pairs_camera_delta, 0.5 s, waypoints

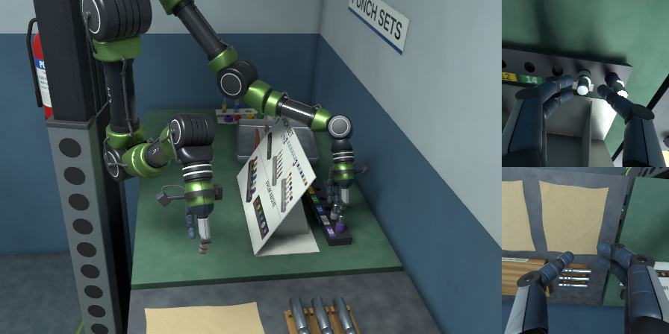R -108 155 1081, -5 85 52, -29 -51 81, 34, tips 0 -26 146, 12 25 147, -12 25 147. L 261 113 1539, -7 84 55, 21 55 -81, 35, tips 0 26 145, 12 -26 147, -12 -25 147. Base. Camera 1798, 4 -85 -52

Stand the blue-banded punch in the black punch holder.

R: rotation rx=-0.1 ry=+0.0 rz=+0.0 grip=+1 thumb thumb_x=+0 thumb_y=+0 thumb_z=+0 index index_x=+0 index_y=+0 index_z=+0 middle middle_x=+0 middle_y=+0 middle_z=+0 | L: position x=+1 y=-26 z=-16 grip=+1 thumb thumb_x=+0 thumb_y=+0 thumb_z=+0 index index_x=+0 index_y=+0 index_z=+0 middle middle_x=+0 middle_y=-1 middle_z=+0 | base forward=+0 left=+0 turn_left=+0.0
